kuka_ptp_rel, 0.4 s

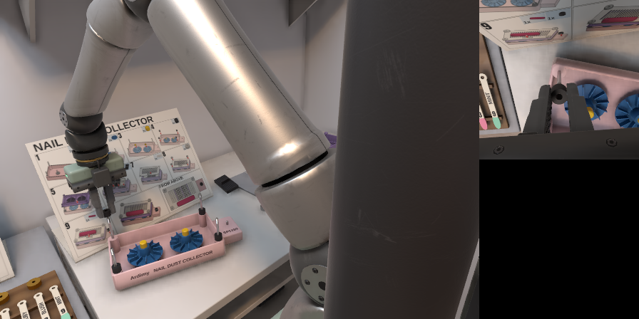R joints -14 33 -3 97 2 50 10, 568 110 123, 0 0 -100, 0 -100 0, 16. Torso joints 497. Base. Camera -109 265 492, 71 -59 -39, -65 -76 -5

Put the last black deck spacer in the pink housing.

PTP_REL {A1 0.02, A2 0.73, A3 0.05, A4 0.52, A5 0.04, A6 -1.25, A7 -0.02}
GRIP(0.0)
